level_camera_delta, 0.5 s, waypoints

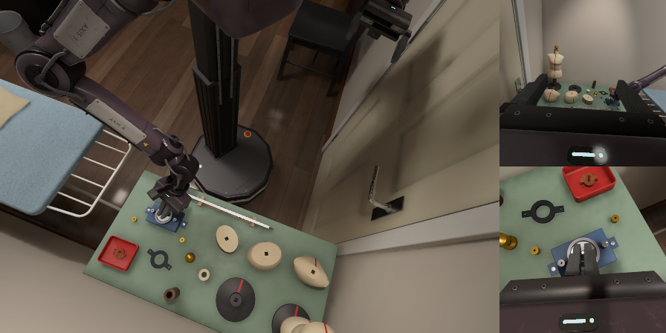R -219 822 175, -43 79 -45, -76 -5 65, 4. L 326 402 495, -45 7 -89, -89 -10 44, 110. Base. Camera 886, 7 92 39, 100 -8 0

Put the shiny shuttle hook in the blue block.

R498502500498500495496 L500500500 B500500500
